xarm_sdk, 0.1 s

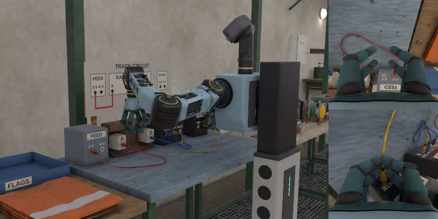R 472 -356 65, 3 64 -77, 4 77 64, 0, tips 19 -7 127, 19 4 127, -19 12 130, -19 -12 130. L 313 399 171, 0 0 -100, -1 100 0, 25, tips 19 21 131, 19 -21 131, -19 -21 131, -19 21 131. Base. Camera -747 1399 467, 66 -73 -14, -74 -67 0
right.set_servo_cartesian([472.0, -355.7, 65.2, 140.1, -0.2, 177.2])
right.set_gripper_position(0)
right.move_thumb(18.7, -6.8, 127.4)
right.move_index(18.6, 3.6, 126.5)
right.move_middle(-18.6, 11.7, 129.7)
right.move_ring(-18.6, -12.2, 129.8)
left.set_servo_cartesian([313.0, 399.0, 170.9, 180.0, -0.2, -179.5])
left.set_gripper_position(192)
left.move_thumb(18.6, 20.7, 130.8)
left.move_index(18.6, -20.8, 131.1)
left.move_middle(-18.6, -20.9, 131.4)
left.move_ring(-18.6, 20.5, 131.2)
base.move(0.0, 0.0, 0.0)

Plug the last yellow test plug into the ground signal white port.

right.set_servo_cartesian([473.0, -355.4, 65.6, 140.1, -0.2, 177.2])
right.set_gripper_position(132)
right.move_thumb(18.7, -20.8, 130.4)
right.move_index(18.6, 20.6, 130.5)
right.move_middle(-18.6, 20.7, 130.7)
right.move_ring(-18.6, -20.2, 130.8)
left.set_servo_cartesian([312.6, 399.2, 171.0, 180.0, -0.2, -179.5])
left.move_thumb(18.6, 20.8, 130.8)
left.move_index(18.6, -21.1, 131.1)
left.move_middle(-18.6, -21.4, 131.3)
left.move_ring(-18.6, 20.4, 131.2)
